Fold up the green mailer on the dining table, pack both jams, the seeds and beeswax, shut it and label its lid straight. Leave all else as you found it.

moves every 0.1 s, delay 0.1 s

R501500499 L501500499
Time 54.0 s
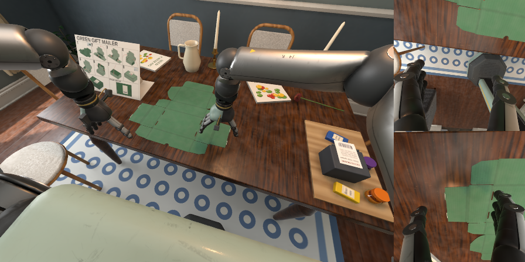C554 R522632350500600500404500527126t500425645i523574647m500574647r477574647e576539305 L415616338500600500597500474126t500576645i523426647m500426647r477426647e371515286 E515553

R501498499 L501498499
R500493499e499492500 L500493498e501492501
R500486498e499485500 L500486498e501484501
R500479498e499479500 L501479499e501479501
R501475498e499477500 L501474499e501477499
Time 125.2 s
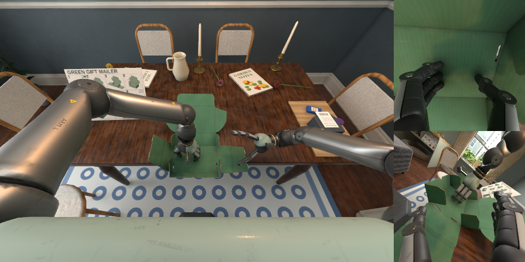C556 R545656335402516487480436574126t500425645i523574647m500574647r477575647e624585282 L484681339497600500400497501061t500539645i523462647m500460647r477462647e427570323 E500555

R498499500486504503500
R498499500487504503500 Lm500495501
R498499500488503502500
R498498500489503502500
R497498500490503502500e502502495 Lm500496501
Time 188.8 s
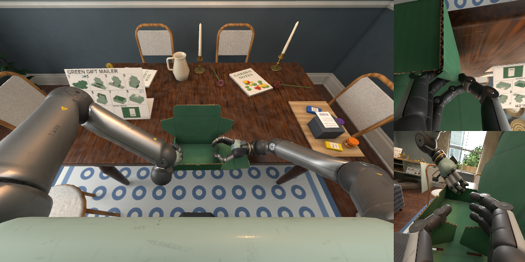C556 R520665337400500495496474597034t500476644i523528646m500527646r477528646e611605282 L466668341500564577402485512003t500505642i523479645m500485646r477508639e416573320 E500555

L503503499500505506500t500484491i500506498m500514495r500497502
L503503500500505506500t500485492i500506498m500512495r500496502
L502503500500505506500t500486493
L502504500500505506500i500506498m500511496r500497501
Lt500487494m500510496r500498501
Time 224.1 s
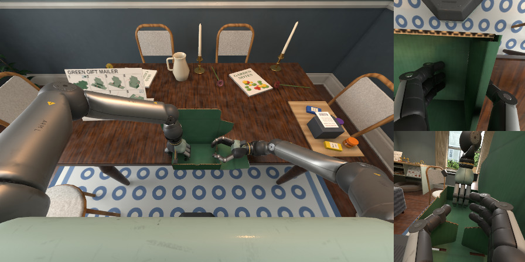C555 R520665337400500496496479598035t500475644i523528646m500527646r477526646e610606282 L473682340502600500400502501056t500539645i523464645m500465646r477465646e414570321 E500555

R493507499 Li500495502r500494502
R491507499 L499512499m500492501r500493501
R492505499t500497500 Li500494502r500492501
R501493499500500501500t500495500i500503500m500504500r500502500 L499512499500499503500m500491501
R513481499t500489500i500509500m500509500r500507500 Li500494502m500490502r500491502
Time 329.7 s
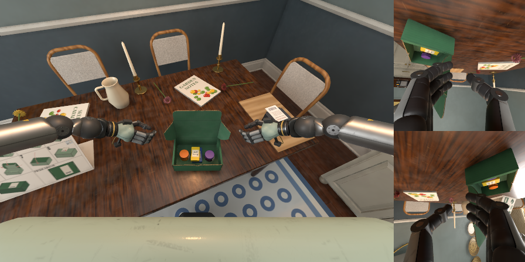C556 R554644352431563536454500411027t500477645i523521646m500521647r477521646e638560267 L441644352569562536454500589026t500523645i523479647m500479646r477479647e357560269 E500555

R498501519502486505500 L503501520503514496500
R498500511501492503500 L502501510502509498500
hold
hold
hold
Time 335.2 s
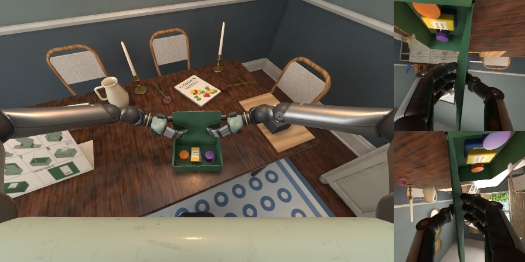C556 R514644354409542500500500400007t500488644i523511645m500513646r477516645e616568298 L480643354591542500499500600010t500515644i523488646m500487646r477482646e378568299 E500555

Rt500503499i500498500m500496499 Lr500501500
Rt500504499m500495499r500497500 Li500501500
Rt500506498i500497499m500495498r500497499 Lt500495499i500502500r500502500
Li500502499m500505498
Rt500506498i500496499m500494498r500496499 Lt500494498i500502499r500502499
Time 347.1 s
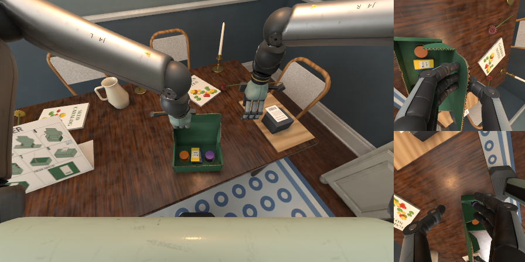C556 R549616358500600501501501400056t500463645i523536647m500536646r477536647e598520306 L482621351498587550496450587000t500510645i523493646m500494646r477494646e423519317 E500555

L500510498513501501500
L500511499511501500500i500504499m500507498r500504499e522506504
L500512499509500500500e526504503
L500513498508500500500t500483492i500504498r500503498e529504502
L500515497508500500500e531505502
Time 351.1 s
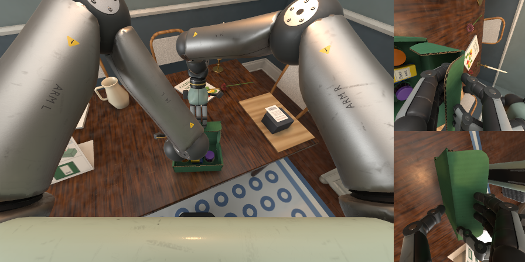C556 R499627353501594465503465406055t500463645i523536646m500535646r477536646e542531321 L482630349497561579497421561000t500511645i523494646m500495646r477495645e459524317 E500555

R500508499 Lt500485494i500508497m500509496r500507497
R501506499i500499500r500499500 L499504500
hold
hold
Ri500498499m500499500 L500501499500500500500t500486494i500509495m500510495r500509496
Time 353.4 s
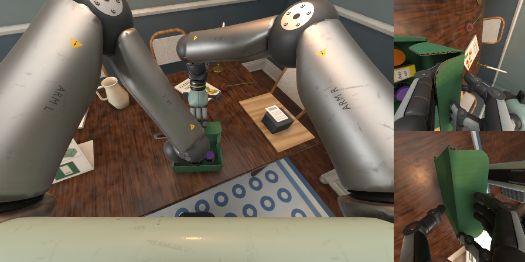C556 R499629352501593464503464407055t500463645i523536647m500535647r477536647e542532321 L482630349498560580497420560020t500520645i523483646m500482646r477483646e460524317 E500555

Lt500506500
Ri500498499
Lm500499500
Rr500499499 L500501496499500500500
Rm500498499 L500500487494500500500
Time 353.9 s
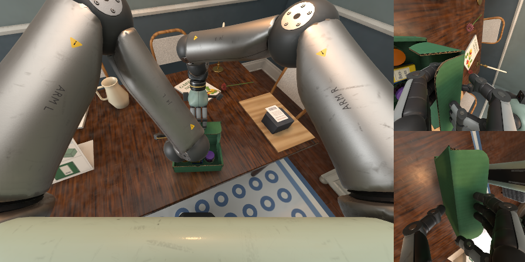C556 R499629352501593464503464407055t500463645i523534646m500536647r477536647e542532321 L482630349498561580497420560037t500528645i523474646m500473647r477474646e460524317 E500555

Ri500501500r500498499 L499498477490500500500
Rr500500501 L497497471488500500500
Ri500501501r500500501 L492496472487500499500
L482497480488500494500
L473498487490501490500
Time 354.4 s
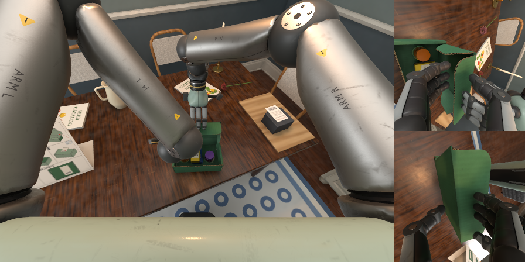C556 R499629352501593465503464407054t500463645i523536646m500535646r477537647e541532321 L480628336499575566496434575037t500528645i523474646m500473647r477473646e450518317 E500555

Rm500500501 L468500492492501489500e407496490
Ri500498500m500501501r500497499 L469500494494501489500t500499500m500501500e406499479
L472501495493502489500t500495500i500504500m500504500r500504500e402508468
Rr500497499 L474503496492502489500m500505500e401520458
Rr500499500 L475506498491503488500t500495500i500504500m500505500r500504500e409530448
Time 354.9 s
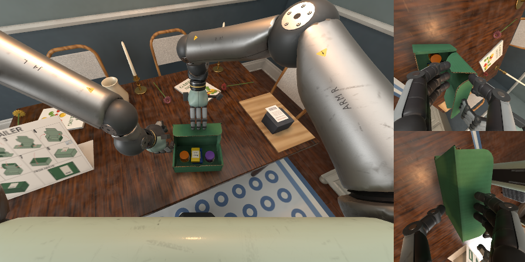C556 R499629352501593465503464407056t500463645i523537647m500536647r477535646e542532321 L465628333517582554485447584033t500526645i523475646m500475647r477475646e403517309 E500555

Ri500497499r500501500 L476509500489504487500t500495500i500504500m500505500r500504500e418540441
L477510502489504487500t500495500i500504500m500505500r500504500e434543442
L479512503489504488500t500495500i500504500m500505500r500504500e455539452
Ri500498500 L481513504489504488500t500495500i500504500m500505500r500504500e471534462
Rm500498500 L481514505488505487500t500495500i500504500m500505500r500504500e480529470
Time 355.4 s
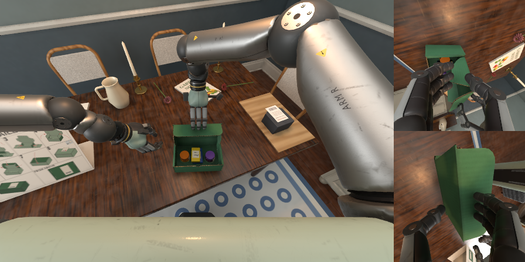C556 R500629352501593465503465407057t500463645i523535646m500537647r477536646e543532321 L453633333540584536481469593019t500519645i523481646m500482647r477481646e365537281 E500555

L481515507487505488500t500495500i500504500m500505500r500504500e489524483
Rm500497499 L484516509487505489500t500495500i500504500m500505500r500504500e496517497
R503503499 L490517512489505491500t500495500i500504500m500505500r500504500e504511511
L495517515490506494500t500495500i500504500m500505500r500504500e509509522
R502503499m500498500 L499520521490506496500t500495500i500504500m500505500r500504500e516510533
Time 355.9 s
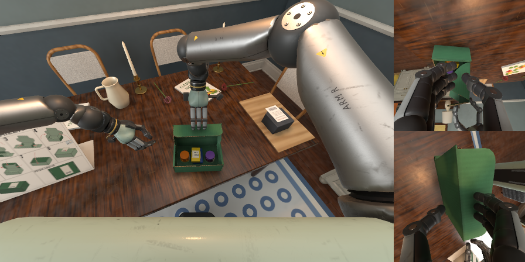C556 R500629352501593464503464407055t500463645i523536646m500536646r477536646e543532321 L444641339559579513487493599006t500513645i523487646m500489647r477486646e360549275 E500555

R502503499i500498501 L503523527490507497500t500495500i500504500m500505500r500504500e526510543
R502503499r500499501 L506526532489508498500t500495500i500504500m500505500r500504500
R502504498 L508528535489509499500i500504500r500504500
R502504497i500497500m500499501 L512527533490508500500i500505500r500504500
R502504496r500499500 L517525530491507500500i500505500r500504500
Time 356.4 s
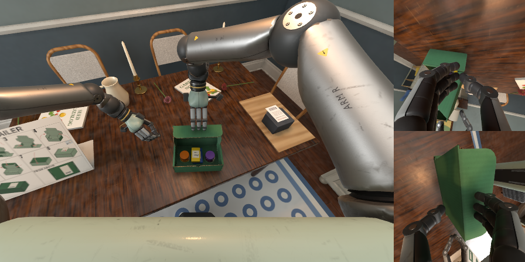C556 R500630352501593464503464407055t500463645i523538647m500535646r477537647e543532321 L446655354563576487503514599000t500508646i523492646m500493648r477491646e377555299 E500555

R502504495 L527521524494506501500i500499500r500499500
R502505494i500496499 L536517518497505503500t500495498i500500499m500505499r500501500
R502505493r500498499 L542516515498504504500t500494498m500505499
R502505493t500501500 L543516514498504504500i500501500m500505498
R502507493500500500500t500502500i500498500m500498500r500499500 L543515509498504503500t500495498
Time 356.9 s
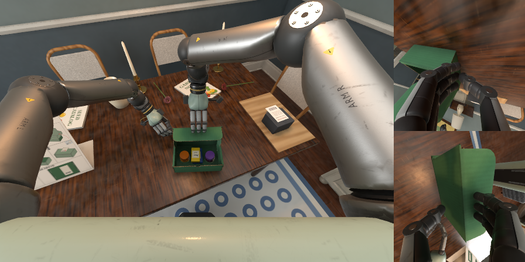C556 R500631349501594465503465407056t500463645i523535646m500536647r477535646e545532321 L463665366558576473513525596000t500507645i523494646m500493648r477493646e405564318 E500555

R502509492499500500500t500501500i500500501m500499499 L542512501
R502510490498499500500i500499500m500498499 L542510494500500501500t500496498m500505498
R502511489497499500500i500499500 L540508489
R503510490500500500500t500502500m500499500 L530506487
R503507493504500500500t500506499i500496499m500497500r500497499 L514503487t500497498m500504498
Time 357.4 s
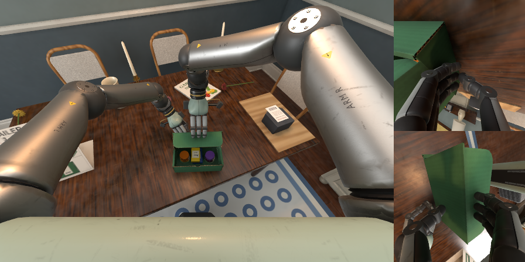C556 R500634344501592461503460408055t500464645i523537647m500536646r477536647e546535322 L486671365556577469515527595000t500506645i523495646m500493648r477494646e424571322 E500555

R502505495505500500500 L503500491
Rr500496500 L501500495
Rt500497500i500497500m500497500r500497500
Rt500496501
Rt500499500i500499500m500499500r500499500
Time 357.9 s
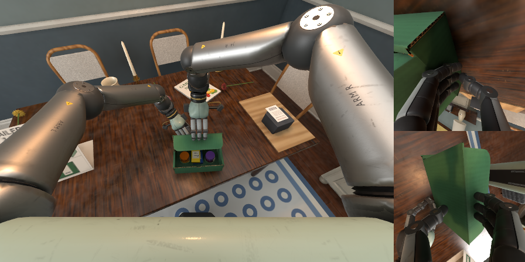C556 R500635343501593464503464407051t500468644i523536646m500536646r477537646e550534322 L487671363556577470515527595000t500507645i523496646m500494647r477494646e423571321 E500555

R501505498504500500500t500504500i500498500m500498500r500498500 Lt500497498m500502499
R501507495508499500500t500507499i500497500m500497500r500497500
R501508493510499500500
R501508493511500501500
R501509494512500501500
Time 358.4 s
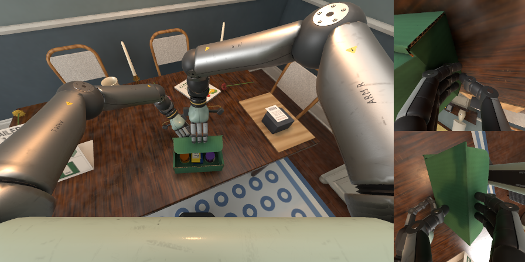C556 R500637341502596474504474404048t500471644i523537646m500537646r477538646e554534322 L487671363556577470515526595000t500508645i523496646m500494647r477494646e423571322 E500555

R501509494512499501500
R500510493512499500500 Lm500501499
R501511492514500500500 L501501497500500500500t500497498
R501512492516500501500
R501512491518500501500
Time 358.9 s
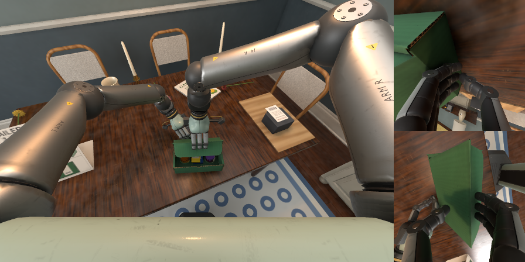C556 R500640337501600495505495400047t500472644i523537646m500537646r477538646e561533322 L487671363556577470515526595000t500508645i523496646m500494647r477494646e423571322 E500555

R501512491518500501500
R501513492517500501500 Lt500497499
R501512493515500501500
R501511493513500501500 Lt500498499
R501512494511501501500t500501500i500495500m500496500r500496500 Lm500500499
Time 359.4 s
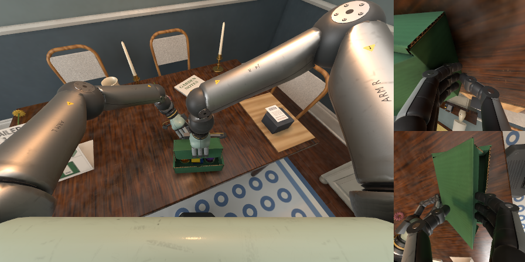C556 R500645332499597523506523403046t500472644i523536646m500536646r477537646e561533322 L487671363556577470515527595000t500508645i523496646m500494647r477494646e423571322 E500555

R501511493510501501500t500502500i500496500m500496500r500496500e485503501
R501508494508500500500e488501501
Rt500502500i500496500m500496500r500496500
Rt500503500
hold
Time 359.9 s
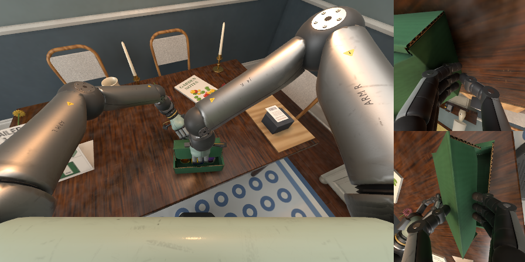C556 R500649330498594535505535406042t500473644i523533646m500533646r477533646e555535323 L487672362556577470515527595000t500508644i523496646m500494646r477494646e423571322 E500555

hold
hold
R501507496505500500500
R501512493510500500500 Lm500499500
R501514491511500500500t500504500i500497500m500497500r500497500
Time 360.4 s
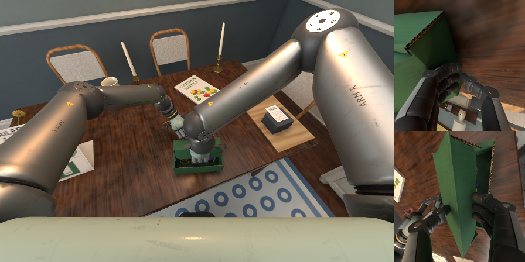C556 R500650329498592540505540408041t500474644i523532646m500532646r477532646e554536323 L487672362556577470515527595000t500508644i523496646m500494646r477494646e423571321 E500555

R501513492510500501500t500503500i500498500m500498500r500498500
R501513493508500501500t500501500i500499500m500499500r500499500
R501512493506500500500m500499500r500499500
R501510494504500500500m500499500r500499500
R501509495503500500500t500500499i500499500m500500499r500500499
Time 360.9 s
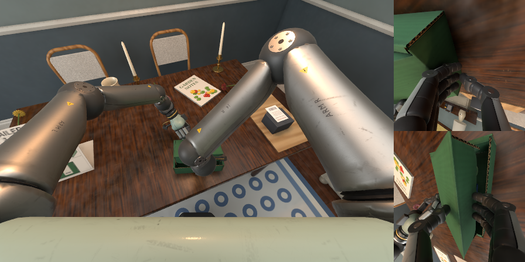C556 R500655325497585553505553415042t500473644i523533647m500533647r477533647e542543323 L487672362556577470515527595000t500508644i523496646m500494646r477494646e423571322 E500555

R501508496t500501500i500500499
R500508496t500501500
R501507496498500499500i500499500m500499500r500499500
R501506497i500497500
R501504498499500500500t500505499i500496500m500497500r500497500
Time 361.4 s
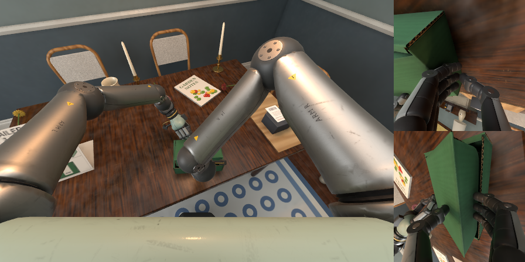C556 R501659323497585553505553416046t500471644i523535646m500535646r477535646e538546322 L487672362556577470515527595000t500508644i523496646m500494646r477494646e423571322 E500555

R500503499499500500500
hold
hold
R501502498493500499500 Lt500499499
R501502496486500499500
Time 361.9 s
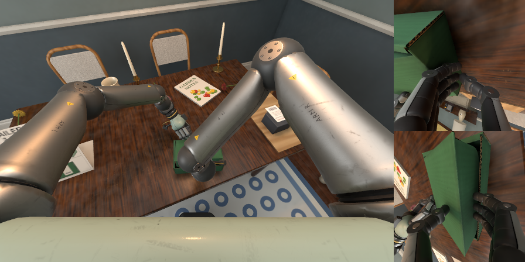C556 R501659323498586551505551414045t500472644i523534647m500534646r477534646e539547322 L487672362556577470515527595000t500508644i523495646m500494646r477494646e423571322 E500555

R501502495482500499500
R500503494482500499500e530493502 Lt500498499
R500503493483500499500t500505499i500498500m500498500r500498500e523496501 Lt500496498i500501499m500502499r500501499
R500502491485500500500t500495500i500499500e518497500 Lt500491495i500504498m500505498r500504498
R501503492486500500500t500493501e515501500 L499500499t500487493i500506497m500508497r500506497
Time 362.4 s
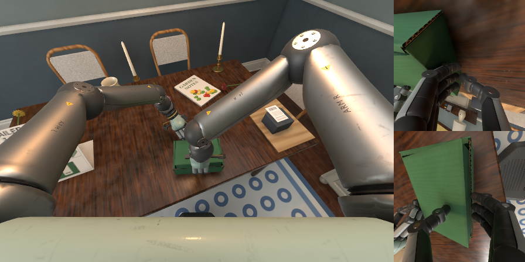C556 R500660320499597522505522403040t500474644i523530646m500531646r477532646e553544324 L487672362556577470515527595000t500507643i523496646m500492646r477494646e423571321 E500555

R501503495489500499500t500492501 Lt500494497i500502499m500505498r500502499
R501502498494500500500t500494501 Lt500501501i500497501m500501500r500497501
R500502499 Lt500502501
R500502499500500500500 Li500496502
hold
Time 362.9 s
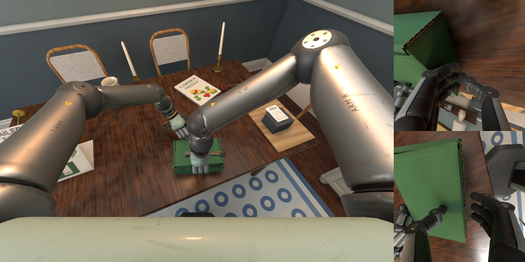C556 R500660318499600510505510401047t500466645i523530646m500531646r477531646e558544324 L487671362556577470515527595000t500507643i523496645m500491647r477495645e423571322 E500555

R500501499 Lt500497498i500501500m500504499r500501500
R501501499499500500500t500499500 Lt500491495i500504498m500507497r500504498
R502502499498500500500t500500501 Lt500489494i500506498m500508497r500506498
R502503498496500500500 L500500498t500496498i500501499m500504498r500501499
R501504497492500499500t500502500 Lt500502501i500497501m500502499r500497501
